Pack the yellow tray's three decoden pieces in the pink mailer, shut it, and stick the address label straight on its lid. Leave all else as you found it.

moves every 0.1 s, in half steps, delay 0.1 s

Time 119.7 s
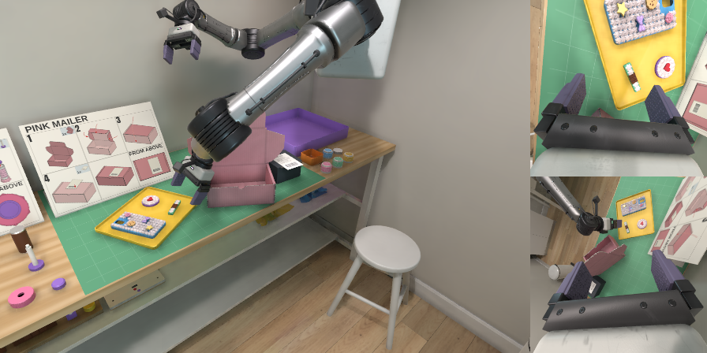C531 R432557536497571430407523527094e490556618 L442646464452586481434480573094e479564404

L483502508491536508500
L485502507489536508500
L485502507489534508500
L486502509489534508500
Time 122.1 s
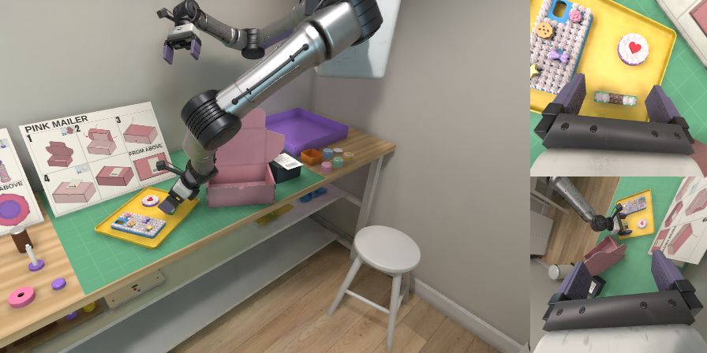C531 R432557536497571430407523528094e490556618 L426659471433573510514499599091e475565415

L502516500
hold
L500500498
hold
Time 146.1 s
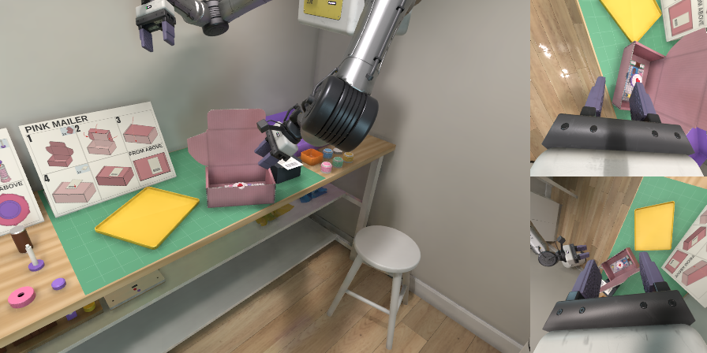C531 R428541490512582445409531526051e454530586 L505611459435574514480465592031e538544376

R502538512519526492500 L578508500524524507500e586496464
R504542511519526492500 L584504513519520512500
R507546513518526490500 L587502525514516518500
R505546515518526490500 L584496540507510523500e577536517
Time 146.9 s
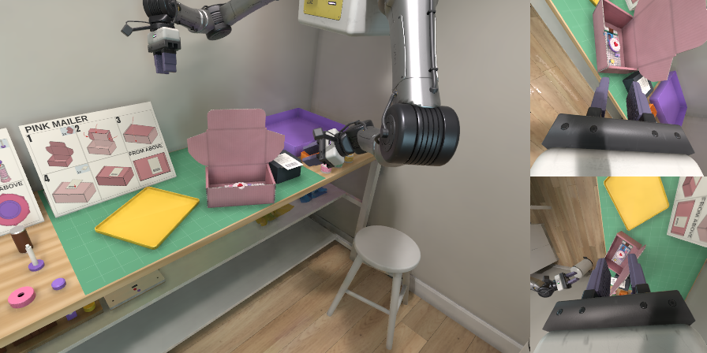C531 R430562495507594467431528567030e456535586 L539611472423552538511452587030e570558381

R510566520519526494500 L552492583483490526500
R510570520517526492500 L535498591479488519500e531566608
R510570518517526492500 L516504595477486509500e522560616
R510572520519526494500 L495510595475484499500e517550619
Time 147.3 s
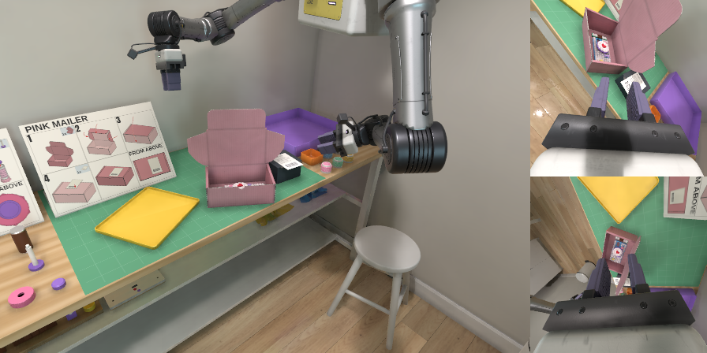C531 R432575499507597477446522581030e459538586 L549610488413542527512465593030e576569398

R513574522519526494500 L480514592476484491500e510542618
R513576524519526494500 L465518587476484484500e500532616
R515576521517526494500 L455520579478484480500
R517574521517526494500 L447520570479484476500
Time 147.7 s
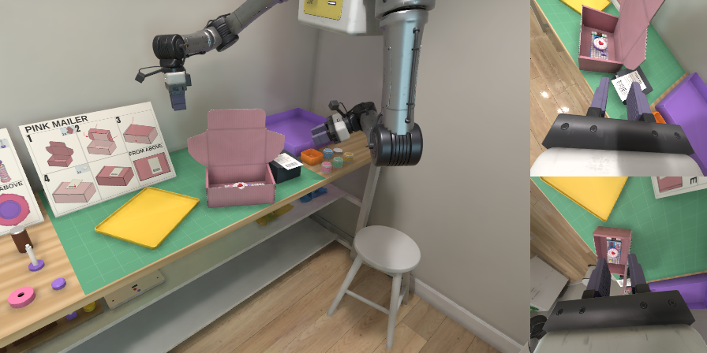C531 R435593505509599492466511594030e463545584 L543613510414551505497485599030e578579430

R517572521517524494500 L448520564483486475500
R512558518514520497500 L457516550488488480500
R509542512508514498500 L470512531491492486500
R506522507504506499500 L485506515496496493500
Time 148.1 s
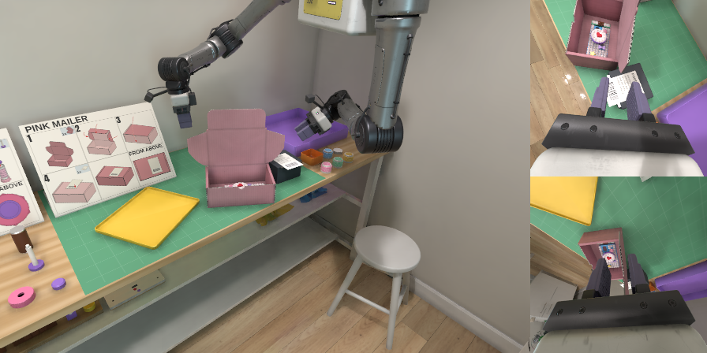C531 R438606508512599500481502598030e466549582 L534617522423563491486497599030e576580445

hold
R500500498 L500500500500500500500
L500500500
R500502500 L498502500
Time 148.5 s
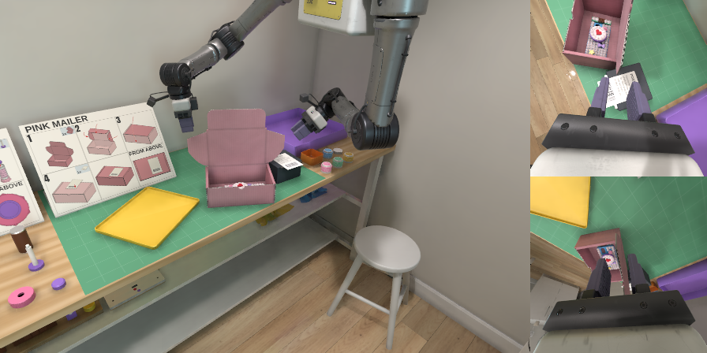C531 R439609509512599502484500599030e467550582 L532618524425566488484500599030e575580449

R502518500 L485512499
R504534501 L473522497
R504542501 L466528495
R504544501500500500470 L466528495500500500470
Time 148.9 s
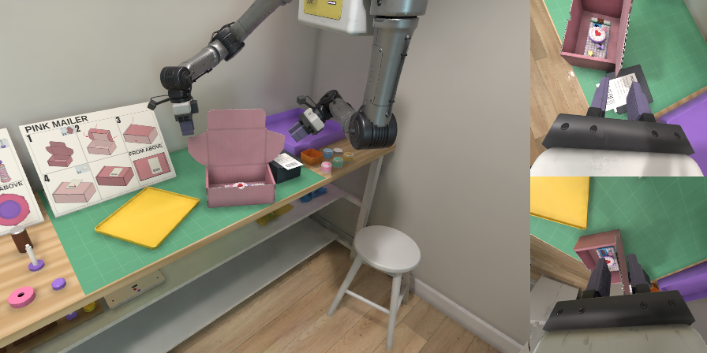C531 R439614509512599502484500599030e468551581 L528621524425565488484500599030e572580449

R504540499 L468526494
R504534501 L475522497
R502522502 L485514497
hold
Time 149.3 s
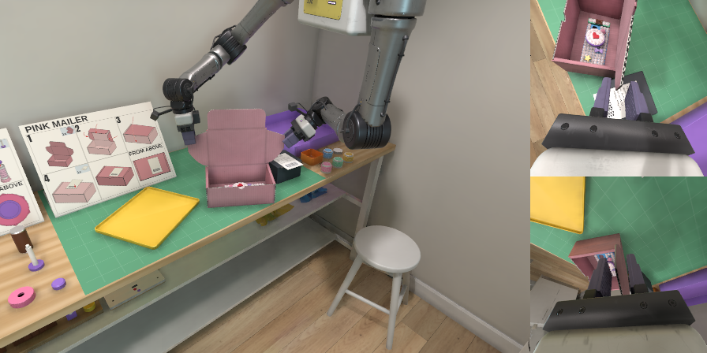C531 R440623510512599502484500599017e470554579 L522626523425565488484500599016e569580449

hold
L500500500
hold
hold
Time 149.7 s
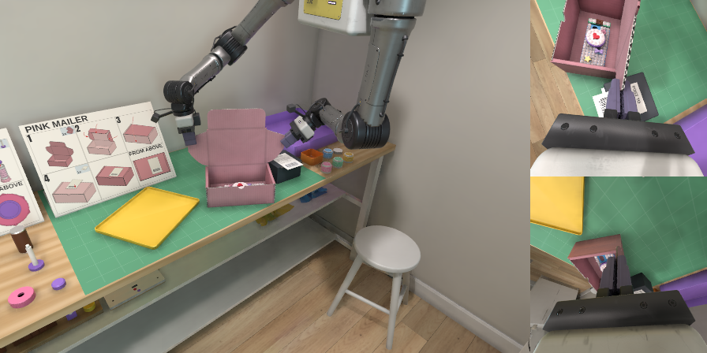C531 R440623510512599502484500599002e470554579 L522627523425565488484500599002e569580449

R501500496500490500500 L499500496500508500500
R504500491500480500500 L500500490500520500500e482502465
R505498485500472500500 L501500484500528498500
R507498482500466500500 L500500480500534498500
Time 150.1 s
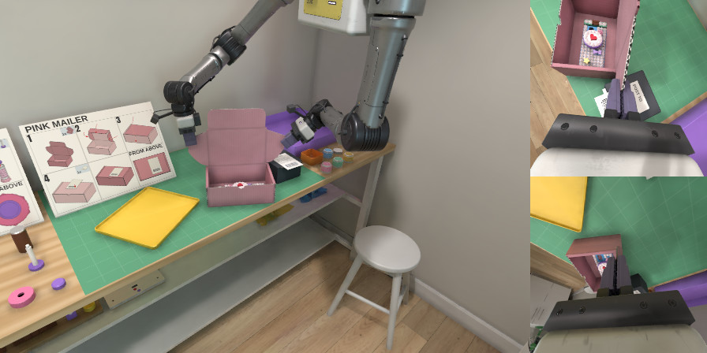C531 R441623508512599503471500596002e469553577 L522627521425566498497500600002e566581442

R509500484500462500500 L498500480500538500500
R509500482500460500500 L496502478500540500500
R511500483500460500500 L494500479500538500500
R511498483500462500500 L492500479500538500500
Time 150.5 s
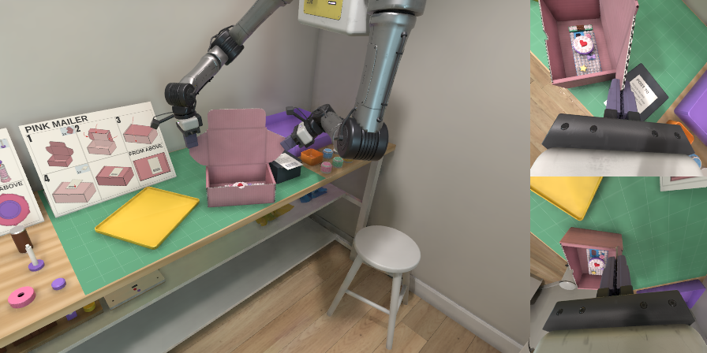C531 R443623504510599507445500583002e466552573 L521627516427566519526500597002e560579428

R511500485500462500500 L490500480500538500500
R514500487500462500500 L488500480500538500500
R516498487500462500500 L488500480500538500500
R516500489500462500500 L486500480500538500500
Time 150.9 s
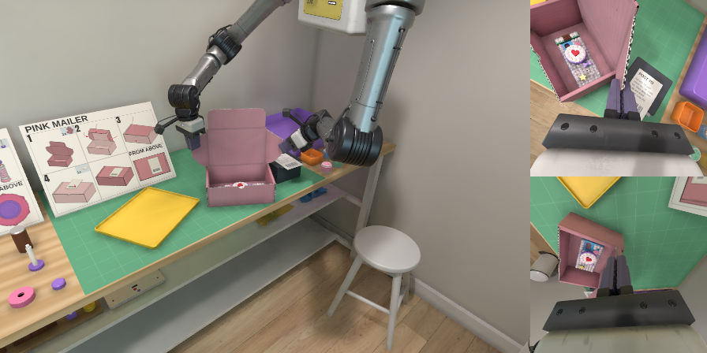C531 R445623501507599510423500564002e465551571 L520627512436566539552500585002e551574415

R516500489500462500500 L484500483500538500500
R516500490500462500500 L484500483500538500500
R517500492500464500500 L483500485500538500500
R517500494500464500500 L481500486500538500500
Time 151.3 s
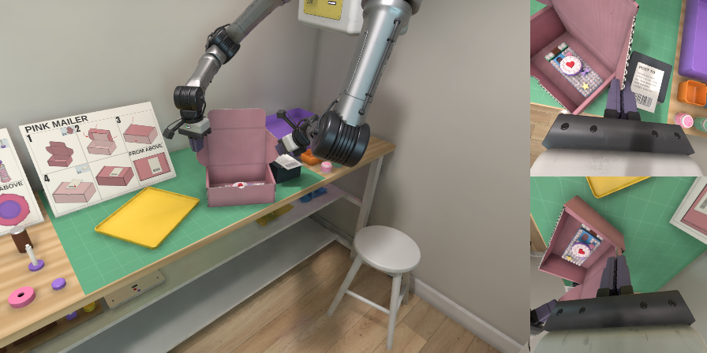C531 R449623499504599512408500539002e463551569 L517627509450566556575500567002e539567406

R517500494500462500500 L481500488500538500500
R520500496500462500500 L481500488500538500500
R520500496500462500500 L480500490500538500500
R518500498500464500500 L478500490500538500500
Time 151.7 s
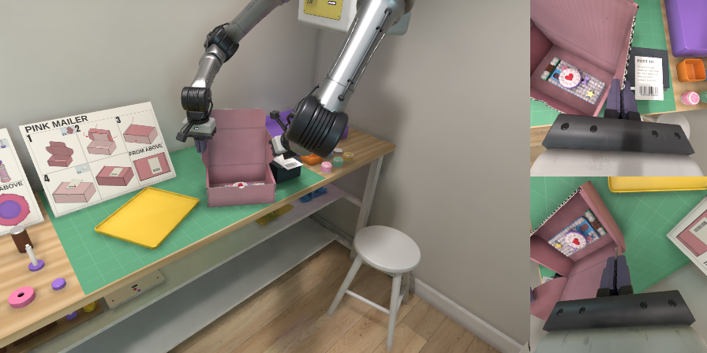C531 R453623498501599512401500511002e462549568 L513627506468566568591500542002e524558402

R518500500500464500500 L478500492500538500500
R518500500502464500500 L478502494502536500500
R517504494510468500500 L482506491509530502500
R514510487519476502500 L487512486519522504500
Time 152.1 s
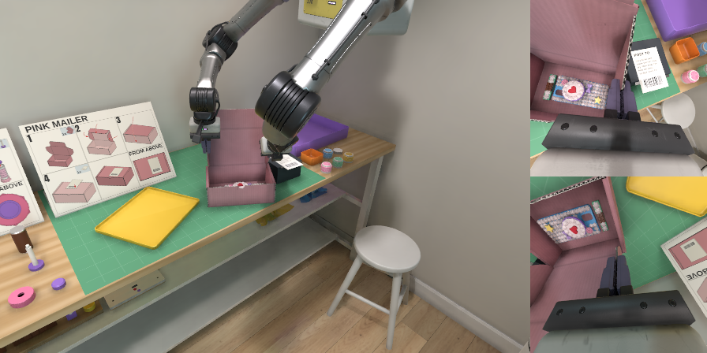C531 R456623498497599515401500484002e461549567 L508627505487563576599500517002e513550403

R512516479529488504500 L496518480527512505500
R507522474536498505500 L502522479534504505500
R505526474538502506500 L506526478536498505500
R505528474538504506500 L508530478536496505500
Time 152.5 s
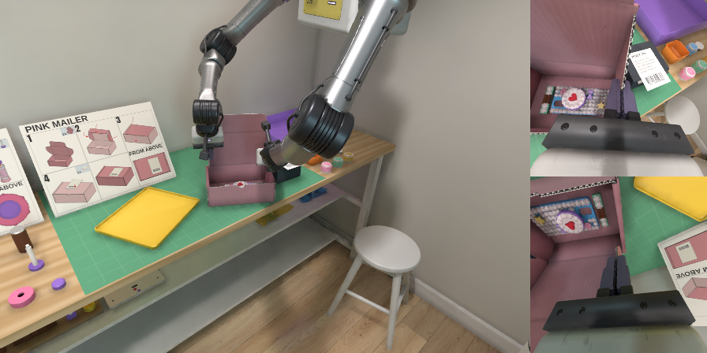C531 R458628492493592538402501479002e462551549 L508632500489542590599501511002e538563398

R502528479537504509500 L507530482535494503500
R500528482535506509518 L505528487535492501500
R499524486528506508500 L505522493529494500500
R500516490520504506500 L503516495518496500500
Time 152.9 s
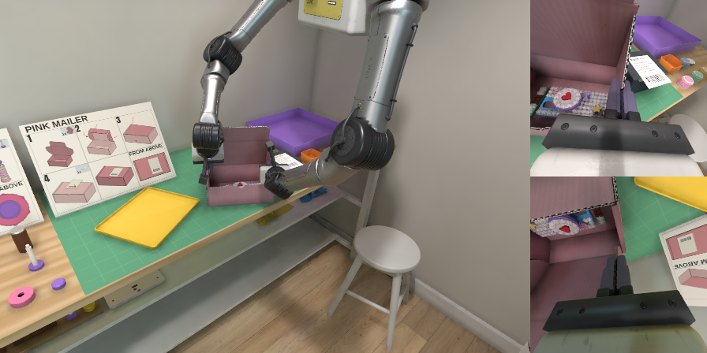C531 R458634488490579561401500484007e469554529 L510638497484517597599500516002e555573408

R499508494511502502500 L500508498508498500500
hold
hold
hold
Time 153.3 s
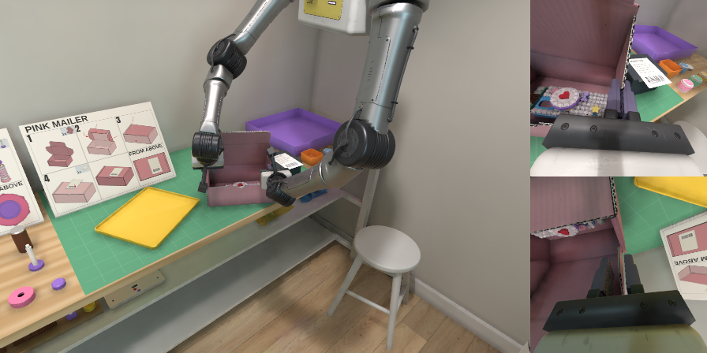C531 R458635488490576564401500484020e472554525 L510639497483514598599499517002e556573410

hold
hold
R501480485498496500500
R504460469497492496500
R503446456494484491500
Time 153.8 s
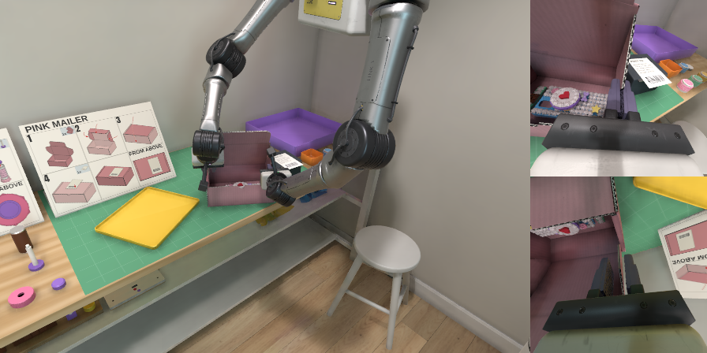C531 R459630484488577563402500481020e470553525 L510639497483514598599499517002e556573410

R502438453489474488536
R501440457489470488500
R502446463489470486500
R504452469489470486500
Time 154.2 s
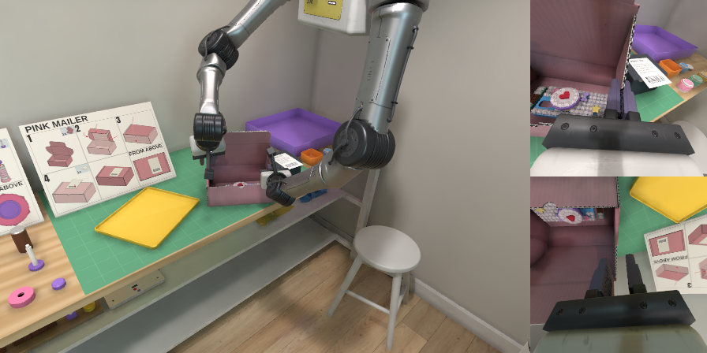C531 R459618475484583554408507461033e464546525 L510639497483514598599499517002e556573410

R502454471489470486500
R503454477489470486500
R505454483489470486500
R507456493489470486500
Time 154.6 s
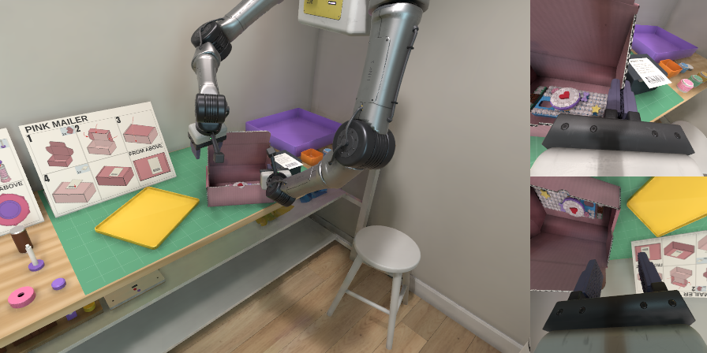C531 R460607470481589542421512440056e458541527 L510639497483514598599499517002e556573410

R508458498491470486500
R510458508491470486500
R511458516491468486500
R514460528491468486500
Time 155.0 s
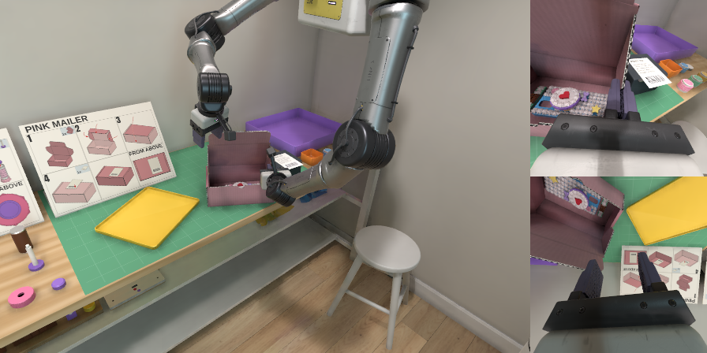C531 R462598471482594531439514422056e453536535 L510639497483514598599499517002e556573410

R518460537493470485500
R520464545493470487500
R521466551493468487500
R521472553493468485500
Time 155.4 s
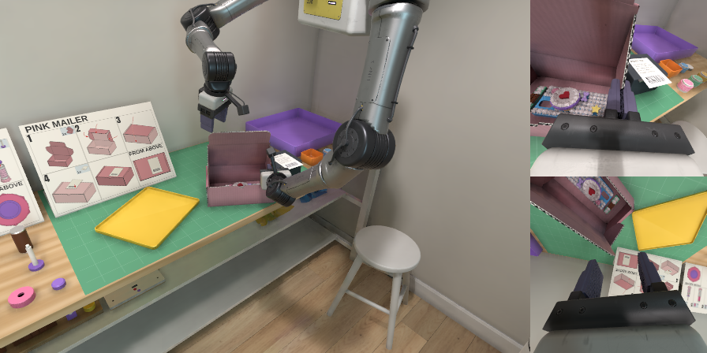C531 R467590481486597521461514409056e448531547 L510639497483514598599499517002e556573410

R521478553493468485500
R522488548491468488500
R524498546491468488500
R523512542491470488500
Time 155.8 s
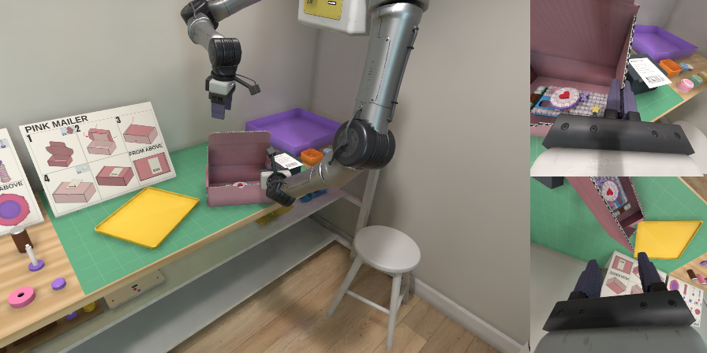C531 R471586490491599513483511402056e446528558 L510639497483514598599499517002e556573410

R522524536490470490500
R521540532490468490500
R521548530490470490500
R515550523493478493500
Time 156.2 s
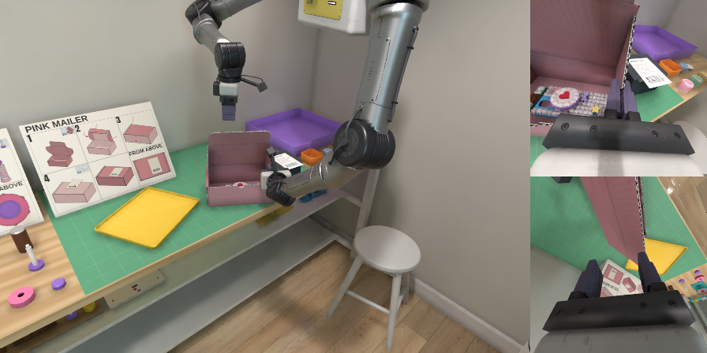C531 R476594499498600502510503401056e448529572 L510639497483514598599499517002e556573410

R509544512495488497500
R503526505498494498500
hold
hold
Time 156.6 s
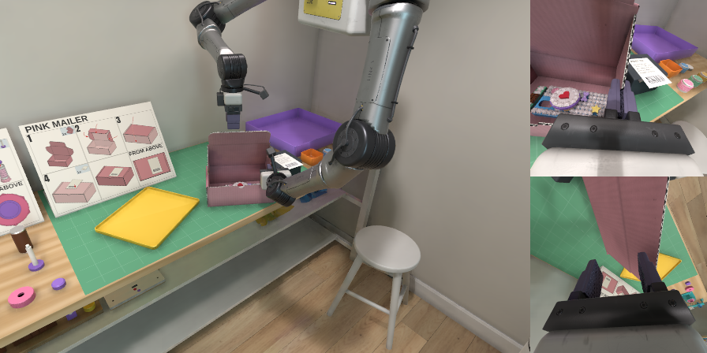C531 R478601501499600500516500401056e450531574 L510639497483514598599499517002e556573410

hold
R500514498500502498500
R499528496
R503528485500502500500
R505522474
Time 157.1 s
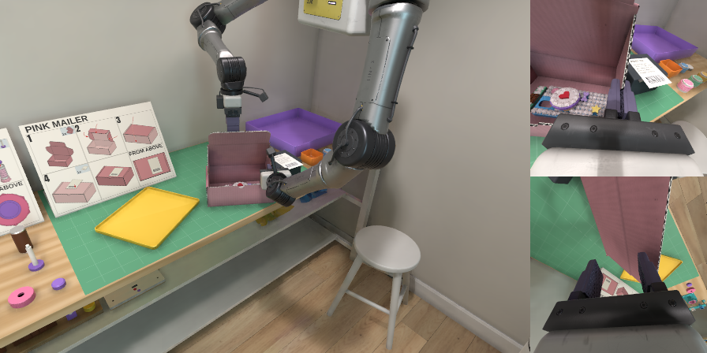C531 R478604500500600500515500401056e451533572 L510639497483514598599499517002e556573410

R504522471
R503526473 L500500500500500500500
R503530477
R505534483
